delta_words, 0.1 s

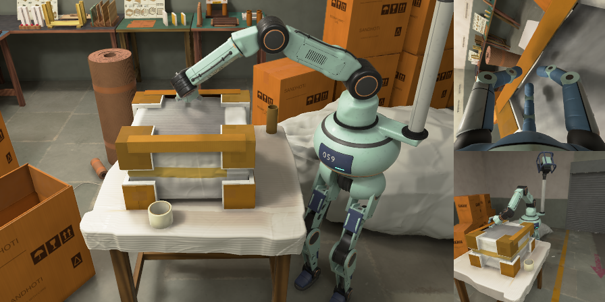R -161 714 1561, -1 52 85, 2 85 -52, 29, tips 0 -23 147, 20 11 146, -19 11 147. Base. Camera 884, -1 54 84, 100 1 0

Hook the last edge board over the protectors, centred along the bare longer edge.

R up 33 near 4 tipnear 4 close 1t500500500i499500500m500500500 B500500500
